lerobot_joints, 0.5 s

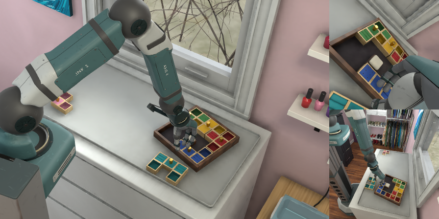R joints 40 52 110 -7 -16, 442 -316 84, -26 0 -97, 86 -45 -23, 24, tips 15 27 124, 24 66 125, 6 67 125. Torso joints 980. Base. Camera -573 -545 1222, 70 21 -69, 34 -94 6
{"j1.pos": 40.2, "j2.pos": 52.5, "j3.pos": 110.2, "j4.pos": -7.0, "j5.pos": -15.8, "grip.pos": 25, "thumb_x.pos": 15.0, "thumb_y.pos": 27.3, "thumb_z.pos": 124.2, "index_x.pos": 23.6, "index_y.pos": 66.3, "index_z.pos": 124.9, "middle_x.pos": 6.1, "middle_y.pos": 66.8, "middle_z.pos": 125.2, "t1.pos": 980.2, "forward.pos": 0.0, "left.pos": 0.0, "turn_left.pos": 0.0}

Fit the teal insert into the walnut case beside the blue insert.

{"j1.pos": 40.4, "j2.pos": 54.7, "j3.pos": 106.1, "j4.pos": 8.1, "j5.pos": -22.1, "grip.pos": 25, "thumb_x.pos": 15.2, "thumb_y.pos": 26.8, "thumb_z.pos": 124.2, "index_x.pos": 23.6, "index_y.pos": 66.2, "index_z.pos": 124.9, "middle_x.pos": 6.1, "middle_y.pos": 67.0, "middle_z.pos": 125.2, "t1.pos": 980.2, "forward.pos": 0.1, "left.pos": 0.0, "turn_left.pos": 0.0}
